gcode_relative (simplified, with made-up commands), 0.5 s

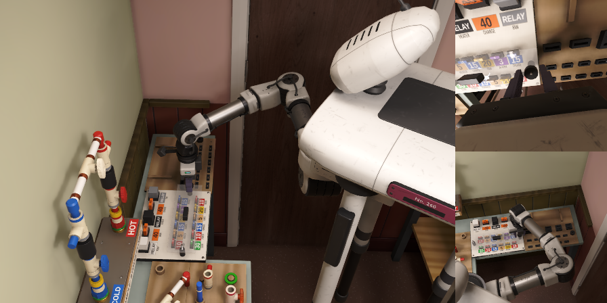R 677 26 59, -1 1 -100, 62 -78 -1, 36. Base. Camera -33 845 1156, 42 -62 -66, -82 -57 1

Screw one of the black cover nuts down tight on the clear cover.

G91 G1 X-0.1 Y0.1 Z0.0 A-0.2 B-0.3 C59.8 S35.6
